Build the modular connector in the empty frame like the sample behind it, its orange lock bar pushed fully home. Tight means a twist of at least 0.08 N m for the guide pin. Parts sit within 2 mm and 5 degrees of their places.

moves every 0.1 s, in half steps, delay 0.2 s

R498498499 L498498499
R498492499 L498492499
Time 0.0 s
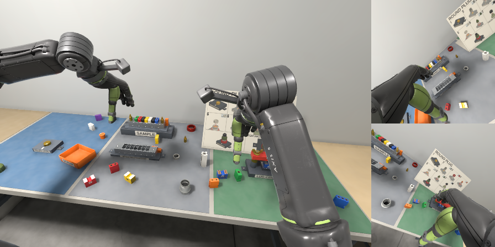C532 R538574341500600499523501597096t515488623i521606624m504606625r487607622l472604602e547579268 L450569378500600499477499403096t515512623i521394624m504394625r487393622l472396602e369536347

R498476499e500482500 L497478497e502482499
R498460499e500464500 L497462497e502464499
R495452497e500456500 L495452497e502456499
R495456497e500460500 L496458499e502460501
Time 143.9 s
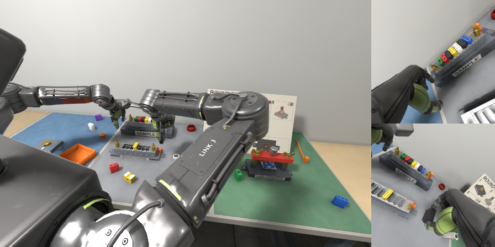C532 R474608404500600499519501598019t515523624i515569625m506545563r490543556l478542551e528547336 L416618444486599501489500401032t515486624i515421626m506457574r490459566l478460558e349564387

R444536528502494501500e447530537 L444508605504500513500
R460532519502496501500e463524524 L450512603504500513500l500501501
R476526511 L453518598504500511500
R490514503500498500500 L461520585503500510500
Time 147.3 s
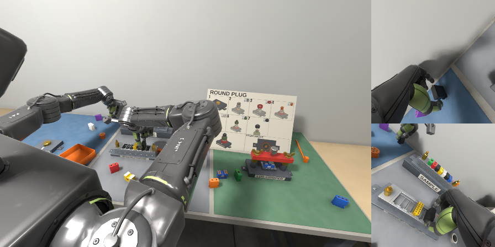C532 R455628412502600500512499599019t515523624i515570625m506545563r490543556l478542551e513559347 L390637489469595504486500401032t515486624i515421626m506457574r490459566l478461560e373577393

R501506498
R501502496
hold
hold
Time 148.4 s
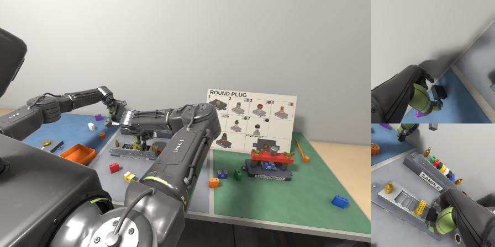C532 R455631412502600500512499599019t515523624i515570625m506545563r490543556l478542551e513560347 L390637489469595504486500401032t515486624i515421626m506457574r490459566l478461560e372577393

hold
Rt500506499i501494499 Lt500495500i500505500
Rt501500500i500499500
Rt500498500i500502500 L501496496t500495500i500505500
Rt500496500i500504500 Lt500496500i500506500
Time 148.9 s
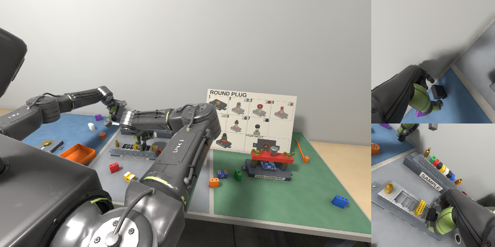C532 R455631412502600500512499599020t515523624i515570625m506545563r490543556l478542551e513560347 L390637489469595504486500401027t515483625i515424626m506457574r490459566l478461560e372577393

Rt500492500i500508500m500499503r500499502l500499501 Lt500496500i500506500
Rm500499507r500497503l501498505 Lt500496500i500506500
Rt500496500m500498507r500498506l500499504 Lt500495500i500506500
Rm500499507r500499504l501498504 Lt500496499i500504499r500500499l500500499
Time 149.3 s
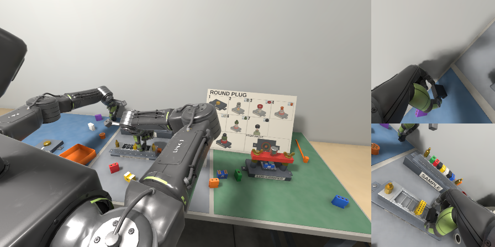C532 R455631412502600500512499599031t515515624i515578626m506544567r490541558l478540553e513560347 L390637489469595504486500401020t515479625i515430626m506457574r490459566l478461560e372577393

Rm500500505r500500503l500499504 Lt501492498i501508497m500500498r500500497l501499498
Rr500500502l501499504 Lt501489497i501512496m500500497l501500497
Rm500501502r500500502 Li501511497m500500497r500500497l501499497
R501496498r500500502 L501494496t501488498i501511498m500500497r500500497
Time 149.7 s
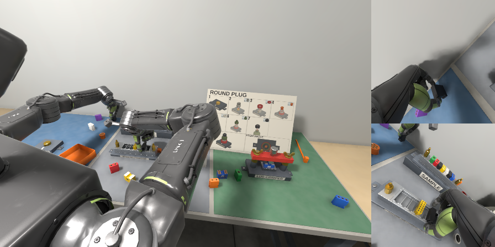C532 R455631412502600500512499599031t515515624i515579626m506543573r490540562l478539558e513561347 L390637489469595504486500401019t515478624i515431625m506456572r490459564l479461558e372577393

R501494498r500500502l500500501 L501480491500504500500m500500497r500500497l501500498
Rr500500502 L505460484500514500500m500500497r500500497l500500498
R501494496r500500502 L514442471500530500500e443468492
R501494496 L525432453500548500500t500489498m500500497r500500497l500500498e421462482
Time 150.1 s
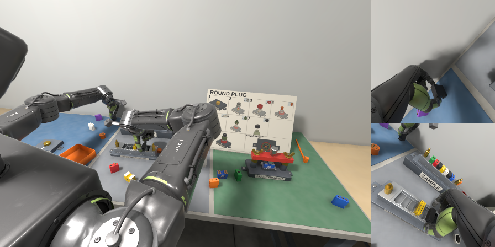C532 R455631412502600500512499599032t515515624i515579626m506544574r490540565l479539559e513560347 L390634488469595506481500402019t515478624i515431625m506456569r490460561l479461555e368575393

R505484494500502500500e499486498 L533432438500562500500e420472477
R514468491500506500500 L537442430500570500500m500500497r500499497l500499498e428484476
R538456486500522500500 L540450431500574500500e441490478
R572458476500544500500 L540462431500576500500t501489498m500499498e454500481
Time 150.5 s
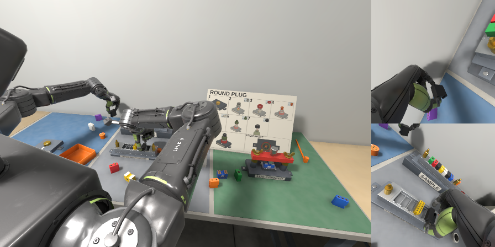C532 R456627411502600500514499599032t515515624i515579626m506544574r490540566l479539559e514557346 L397620477475595518442500419019t515478624i515431625m506456566r490459558l479460553e350568388

R596464466501562502500 L540470433500576500500m500499498r499499499l500499499e468506485
R603472462501572502500 L539474436500576500500e483506493
R600480465500576500500 L535478437500576500500
R594486467499576498500 L533482438498576501500
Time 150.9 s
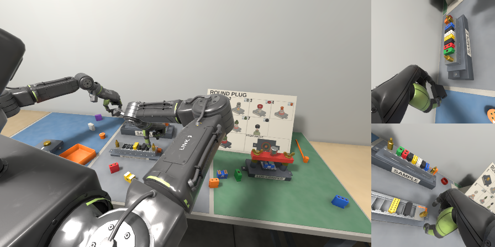C532 R475619405501600500555499584032t515515624i515579626m506544574r490540566l479539559e522551341 L406614464488595529407500463019t515478624i515431625m506455563r490458556l478459551e342568384

R592488467500578500500e512498492 L534486439498576501500
R589492469500578500500e512500492 L536490441498574499500
R587494469500578500500e511506495 L537492438500576500500
R586496467498578501500e510500493 L537494438500576500500
